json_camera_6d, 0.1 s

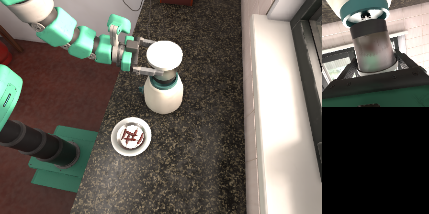R -3 -161 587, 98 12 18, 3 -90 43, 103. Camera 729, -1 -44 -90
{"arm": {"position": [-0.003, -0.161, 0.587], "rotation": [-0.212, 0.416, 0.884, 0.030, -0.902, 0.431], "gripper": 0.103}}

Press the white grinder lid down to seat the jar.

{"arm": {"position": [-0.004, -0.160, 0.590], "rotation": [-0.204, 0.418, 0.885, 0.030, -0.901, 0.433], "gripper": 0.093}}
